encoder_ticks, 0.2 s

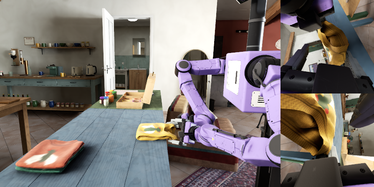R joints 92 -4 40 115 -97 -140 118, 439 -65 823, 92 -26 -31, 30 -8 95, 8. L joints 7 58 118 129 -60 28 149, 411 52 838, 73 -65 -23, 9 42 -90, 94. Torso joints 733. Base. Camera 401 956 1197, 19 -96 -19, -98 -20 0
3095,1999,2502,3353,949,452,3393,8,2132,2703,3392,3518,1370,2368,3746,94,733,0,0,2048

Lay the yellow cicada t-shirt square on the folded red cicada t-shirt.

3095,1999,2501,3353,949,451,3393,6,2149,2712,3386,3525,1419,2369,3749,94,733,0,0,2048
